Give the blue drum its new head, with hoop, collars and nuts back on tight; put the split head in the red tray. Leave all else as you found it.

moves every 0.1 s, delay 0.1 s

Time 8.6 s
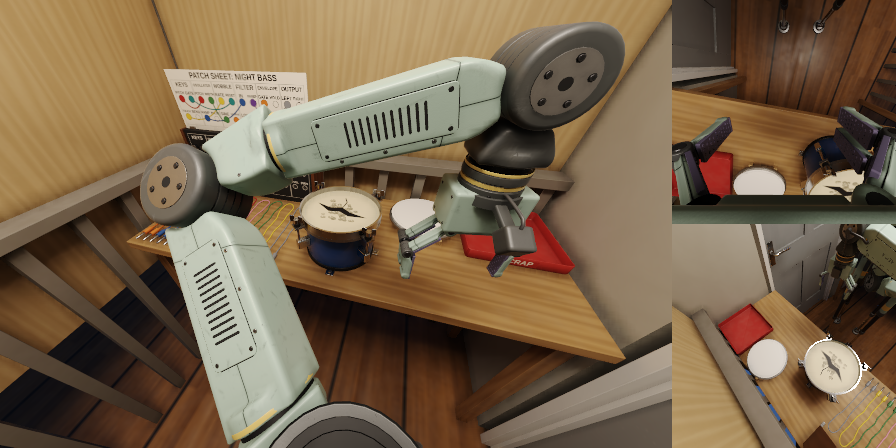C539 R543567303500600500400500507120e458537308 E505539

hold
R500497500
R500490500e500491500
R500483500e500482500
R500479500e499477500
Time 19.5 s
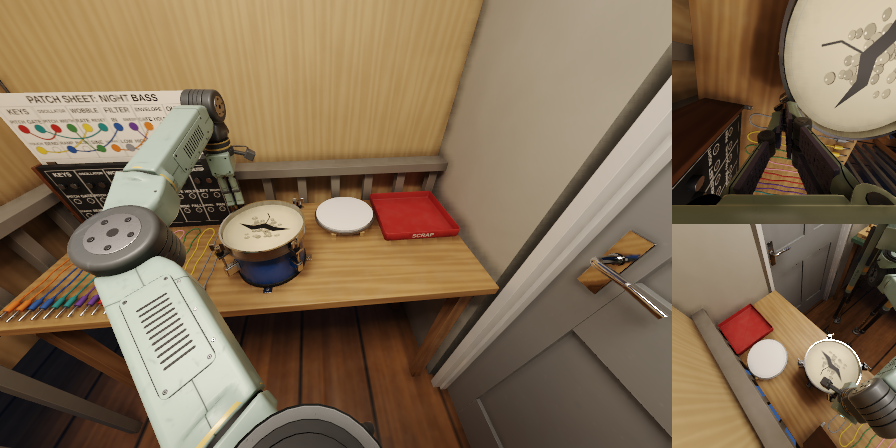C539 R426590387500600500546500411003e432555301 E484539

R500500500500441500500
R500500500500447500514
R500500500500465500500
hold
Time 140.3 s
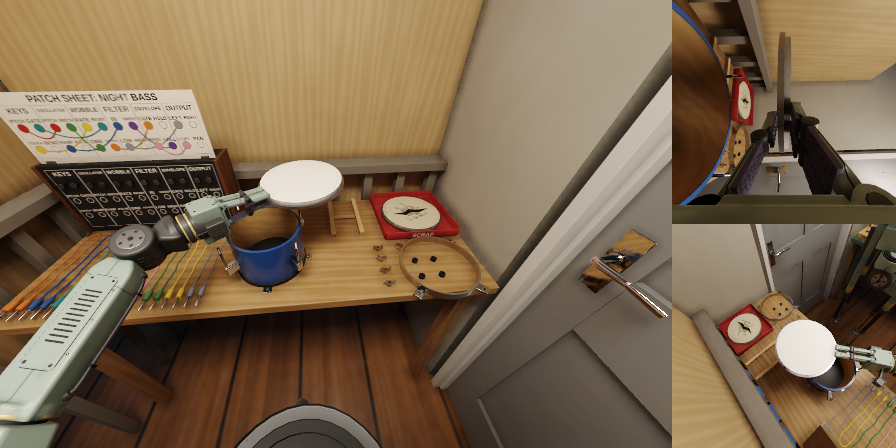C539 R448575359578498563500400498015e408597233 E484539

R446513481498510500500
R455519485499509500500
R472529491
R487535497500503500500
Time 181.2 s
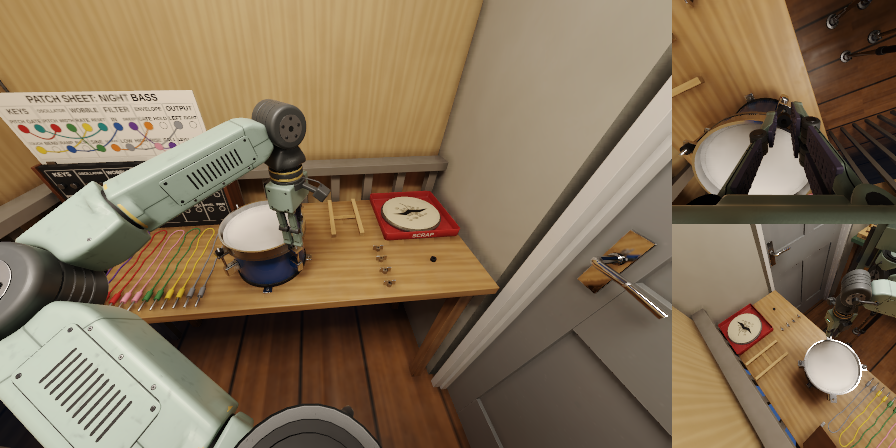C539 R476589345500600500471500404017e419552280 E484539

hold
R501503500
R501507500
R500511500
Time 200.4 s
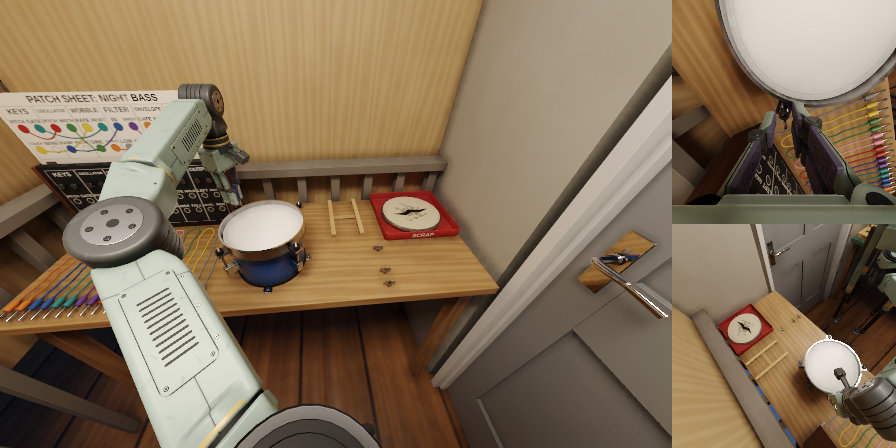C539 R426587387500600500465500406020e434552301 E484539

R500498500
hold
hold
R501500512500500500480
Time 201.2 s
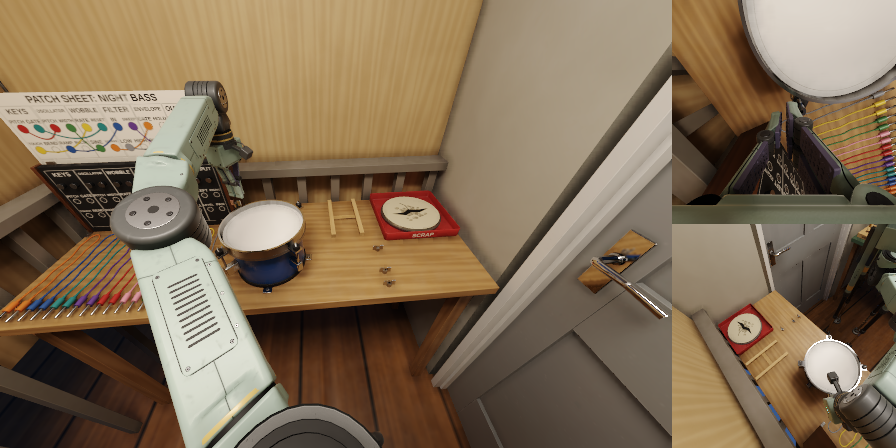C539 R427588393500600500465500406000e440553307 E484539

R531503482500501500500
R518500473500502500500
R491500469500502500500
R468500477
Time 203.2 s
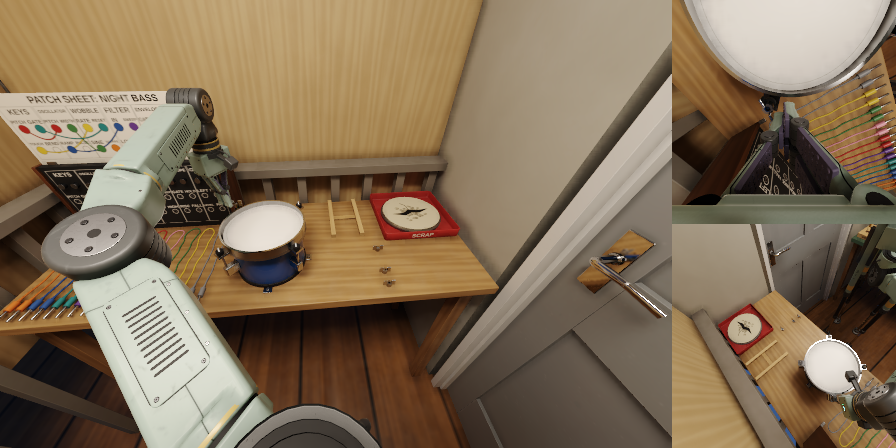C539 R418589389501600500455500410000e434553302 E484539

R511503532500502501500
R523501515
R529499498501502501500
R534499482501502501500
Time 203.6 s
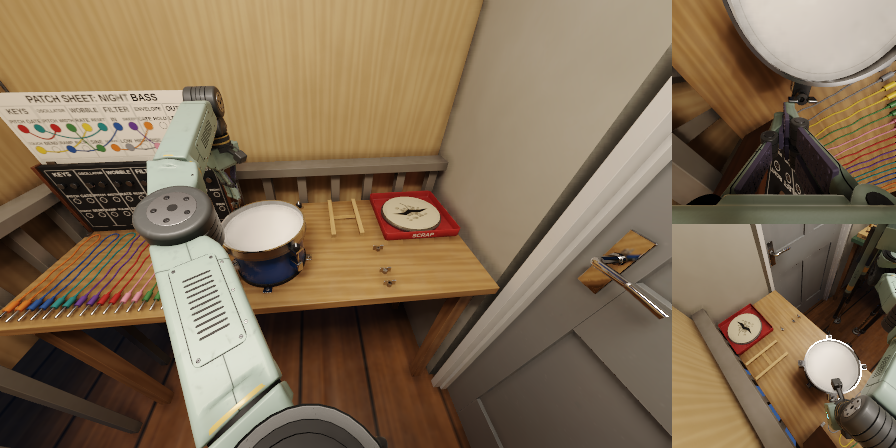C539 R425590393500600500453500412000e440554308 E484539

R536499474
R516500470500501500500
R488500470500502499500
R466500482
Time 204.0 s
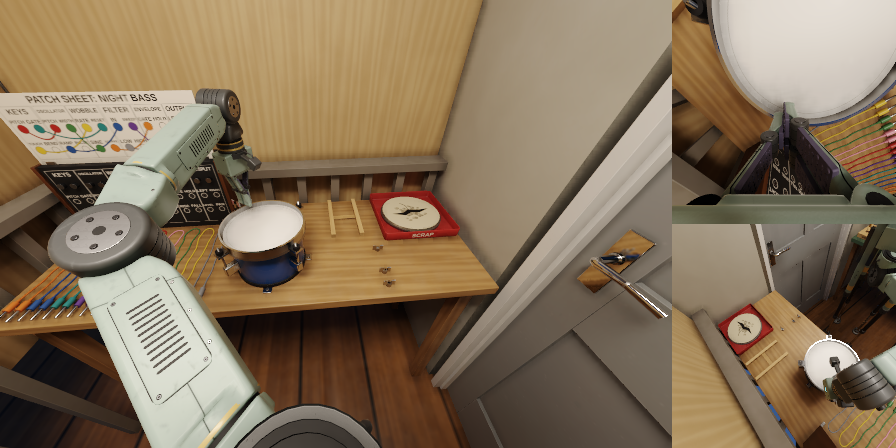C539 R432589382499600501451500413000e428553295 E484539

R459500498499501499500
R466501520499501499500
R479501534499502500500
R498500536500502501500
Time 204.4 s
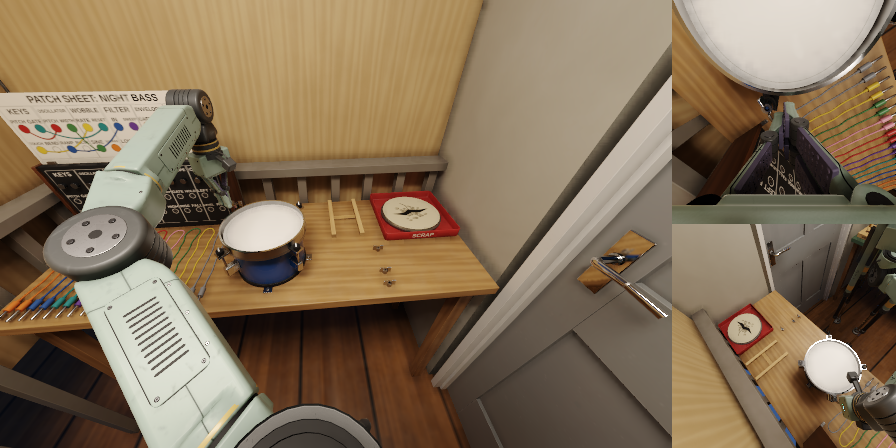C539 R418590388501600500449500414000e435554303 E484539

R514500530
R523499513501502501500
R528500496
R533500480500502501500
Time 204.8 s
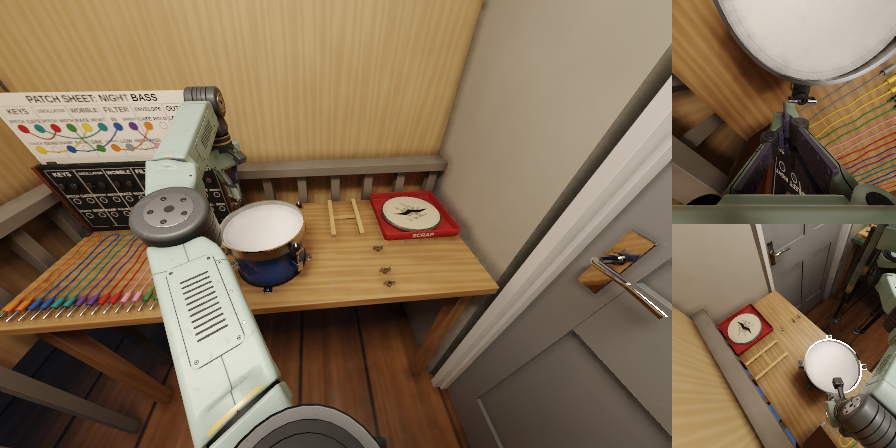C539 R426590393500600500447500415000e440554308 E484539

R536499472500502500500
R513499469
R484500472500501499500
R464500485
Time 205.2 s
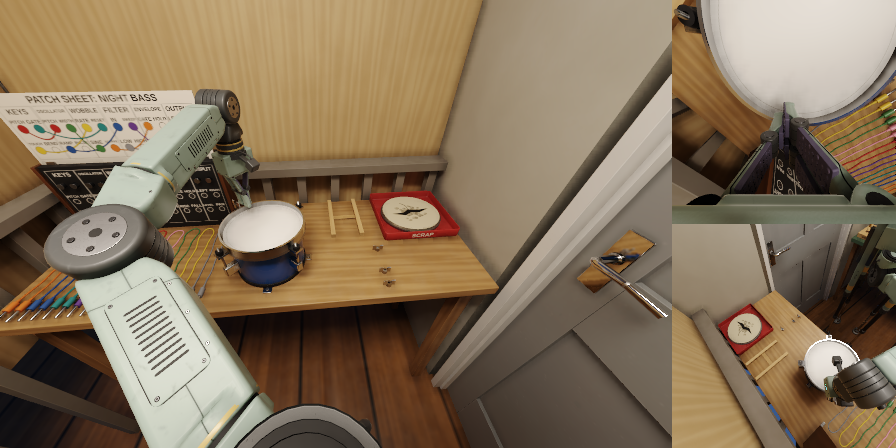C539 R432590382499600501445500416000e428553295 E484539

R458500501499501499500
R467501522499502499500
R480502535500502500500
R500504536
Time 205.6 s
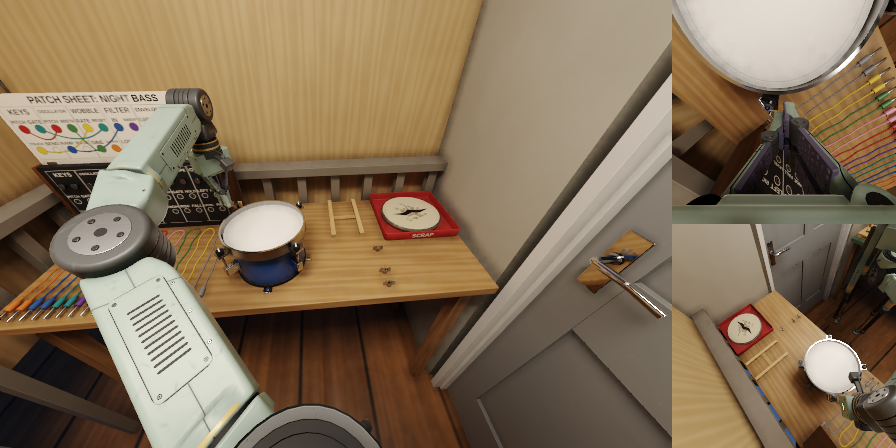C539 R419589388501600500443501418000e435554303 E484539

R514502530500501502500
R514501519
hold
hold
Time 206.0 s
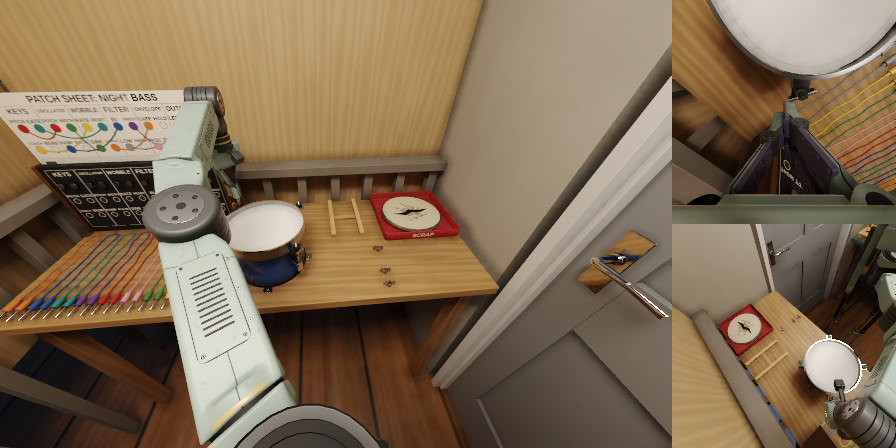C539 R423590396500600499442500418000e446554313 E484539

hold
hold
hold
R502492499
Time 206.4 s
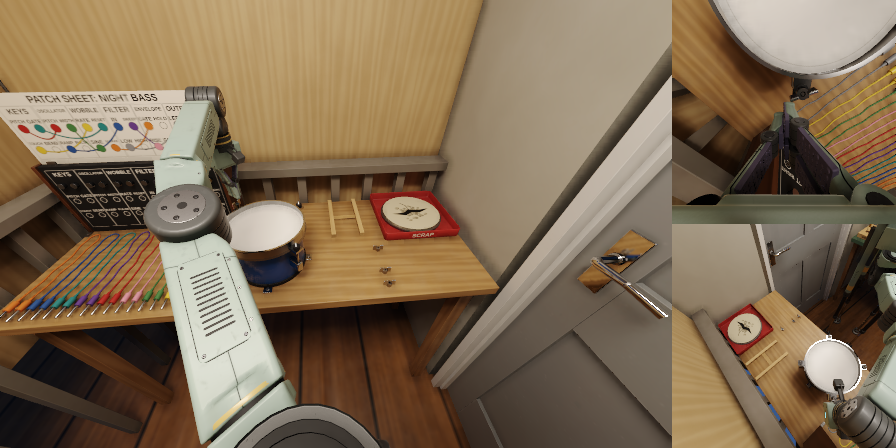C539 R423590396500600500442500418000e446554313 E484539

R506485498500499500520
R518485493500497500500
R530491486500495500500
R541496479500493500500
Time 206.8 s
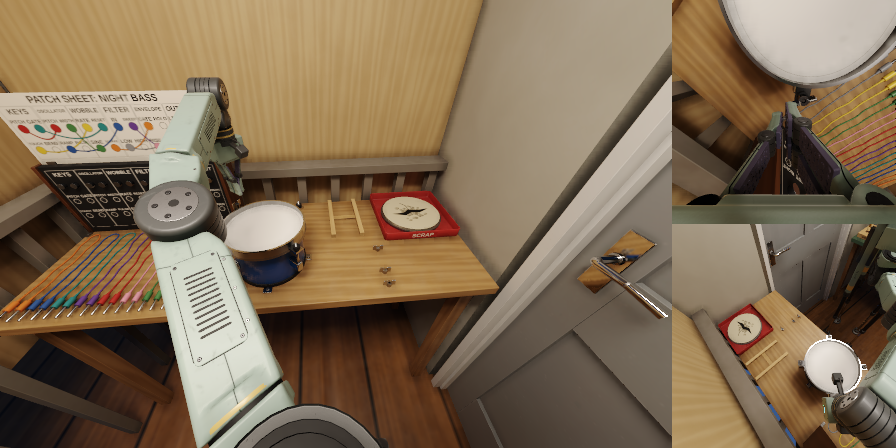C539 R429585393499600500446499416011e442552308 E484539

R553498474500490499500
R562499471500489499500
R563500471500489499500
R562500471500489499500
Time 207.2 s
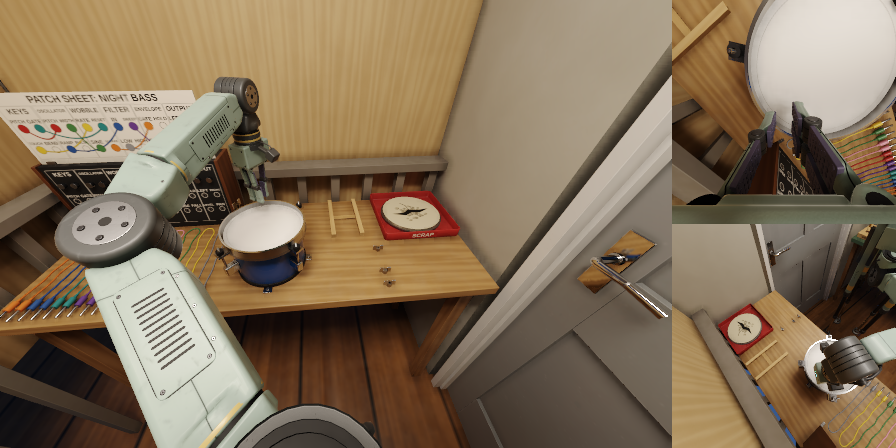C539 R453584382499600501458500409020e432550298 E484539

R561501471499489499500
R563500471499489499500
R562500471499489499500
R563502471499489498500
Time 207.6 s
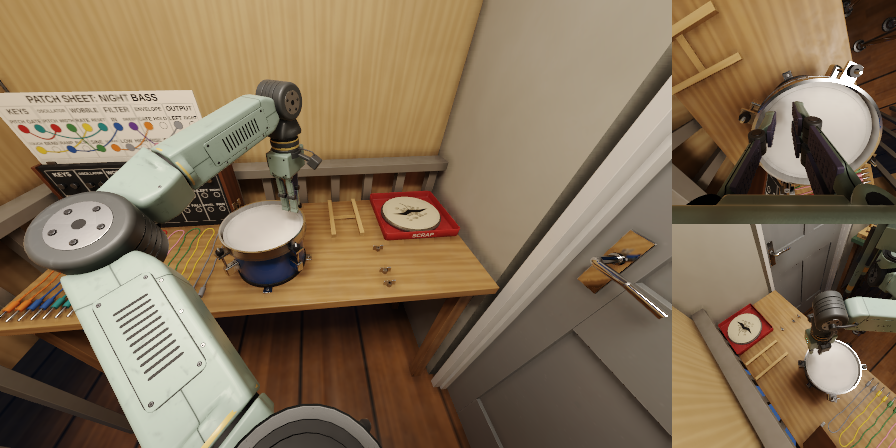C539 R477584371499600500473500404020e432547296 E484539

R562505471500489498500
R560512472500489499500
R557520474499490499500
R554530475499491499500
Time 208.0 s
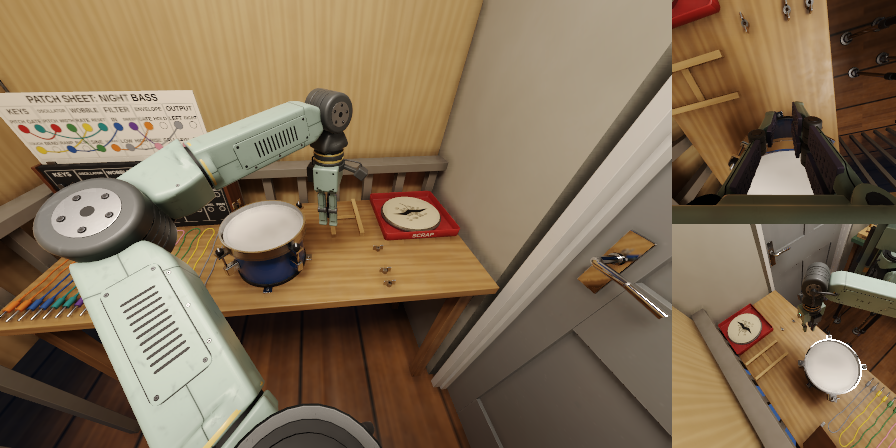C539 R504590358499600500489500401020e436544299 E484539

R552539476499491499500e512517522
R549542478500491499500e514522525
R548543478500491499500
R546541479500492499500
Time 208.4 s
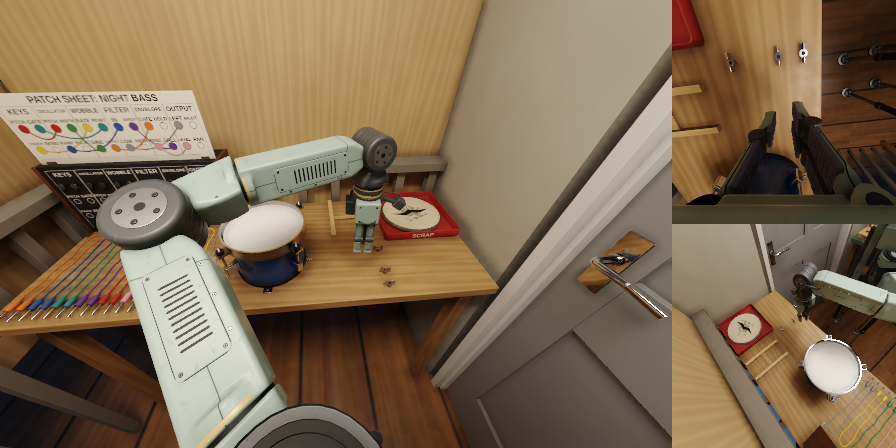C539 R522606350499600500500500400020e443550308 E484539

R543539479500493499500
R534531484500494499500
R523521489500496500500
R512511494
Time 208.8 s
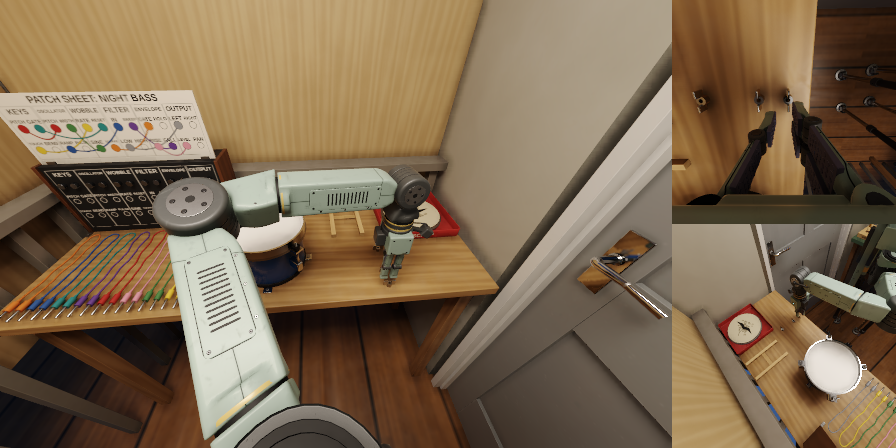C539 R537619343499600500509500400020e451553315 E484539

R505504498500499499500
hold
hold
R500505500
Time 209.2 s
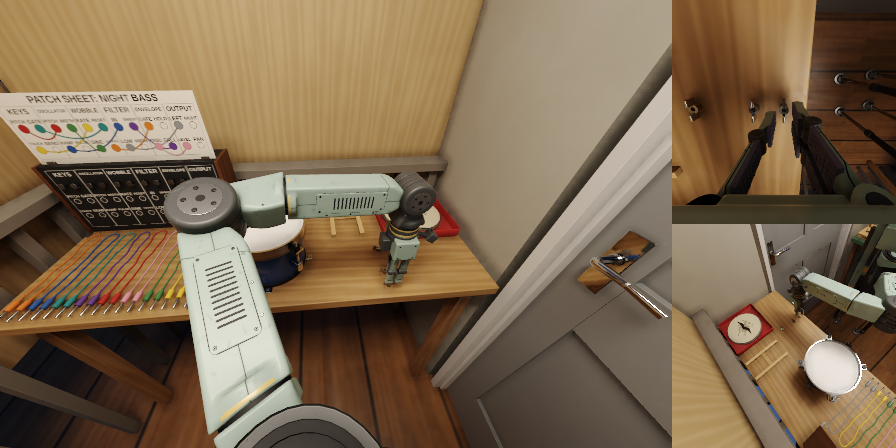C539 R538620343500600500510500400020e452553316 E484539

R499511500500499500500
R499515500
R500514501500499500480
R500509501500499500500
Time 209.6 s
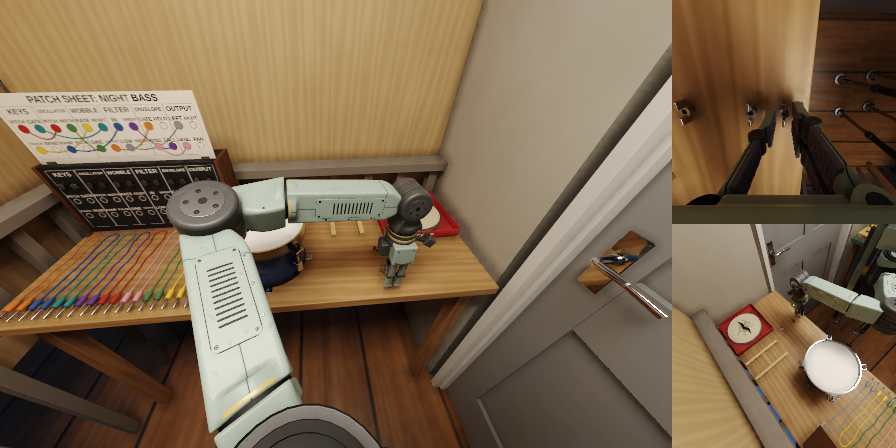C539 R538626343500600500511500401017e452555317 E484539

hold
R500501500
hold
hold
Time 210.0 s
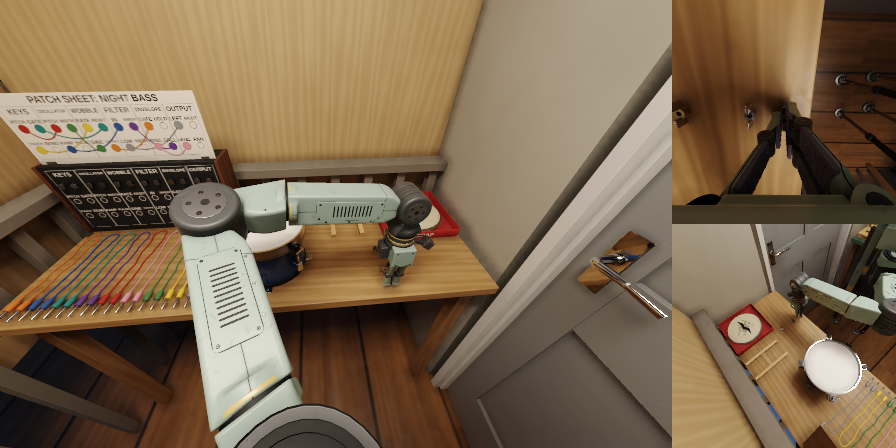C539 R538626343500600500512500401004e452556317 E484539

R500499500
R500492500
R497483500500499500500
R488469500500494500500
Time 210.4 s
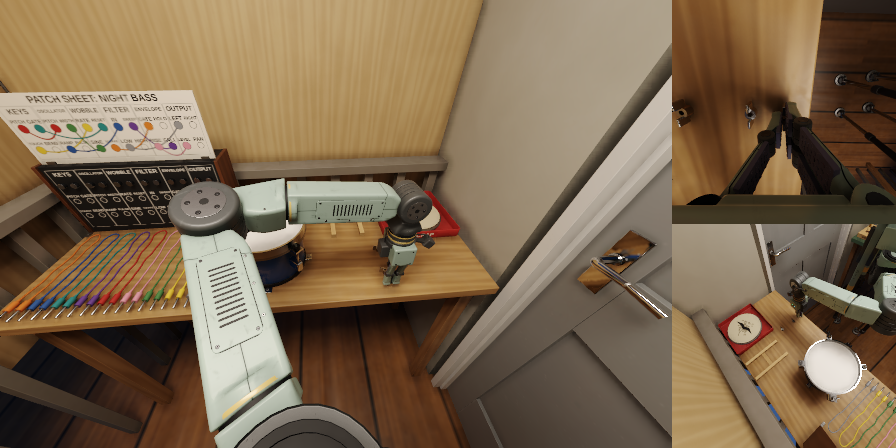C539 R537623343500600500512500401003e451554316 E484539

R476459500500489500500e481491484
R463455499500483500500e471496478
R454458499499479500500e468494472
R450460500499477501500e468486466
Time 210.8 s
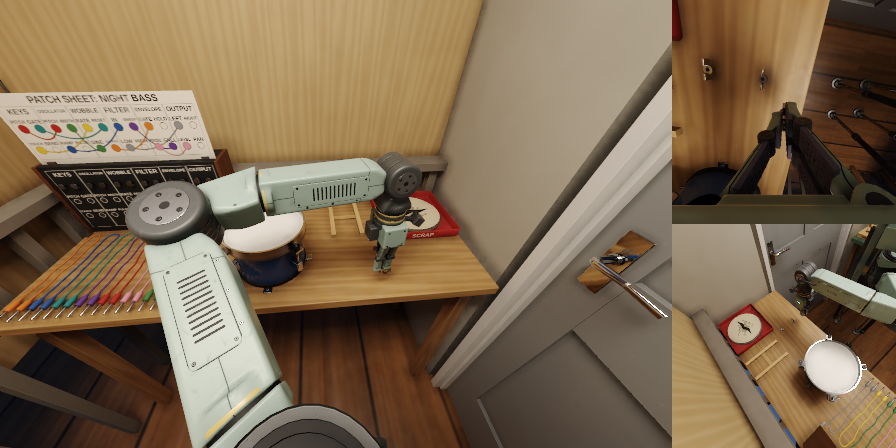C539 R522604343501600500537500407003e441551307 E484539

R448459500499476501500
R448459499500476501500
R449462499500476501500
R445466500500475501500
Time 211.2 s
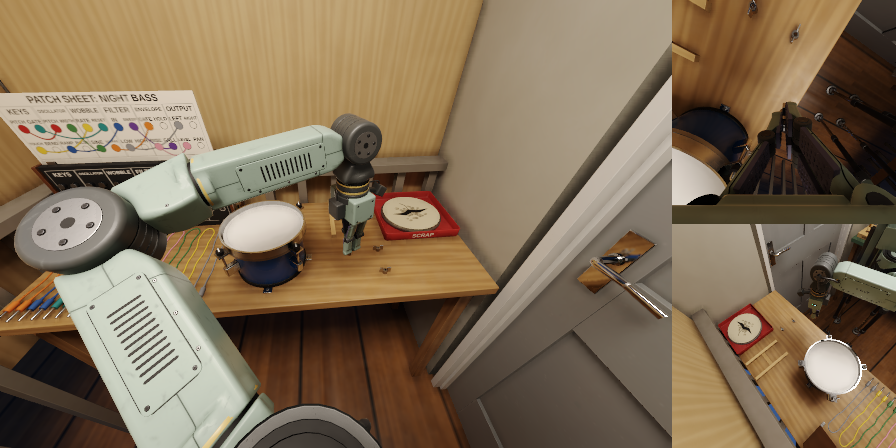C539 R503589342500600501562500422003e430544291 E484539

R442473499499473500500
R439483499499472500500
R436490499500471501500
R436496499500470501500
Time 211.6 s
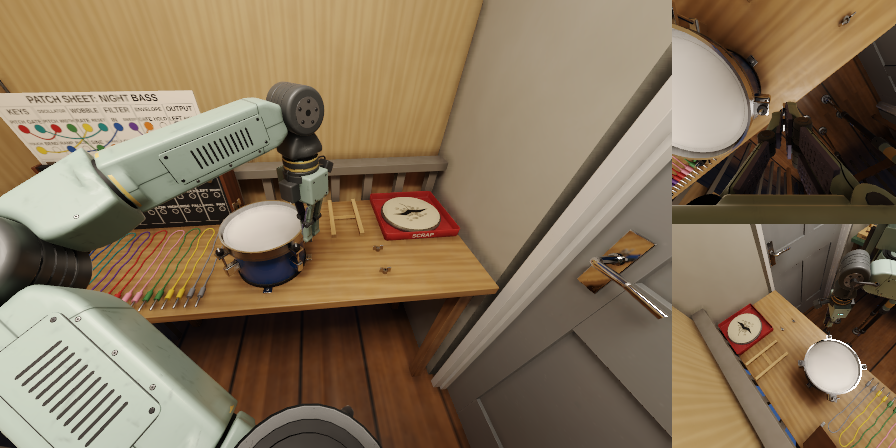C539 R478581342501600500588500452003e422541274 E484539

R436499499500470501500
R436500500500471501500
R436500500500471501500
R439500499500472500500
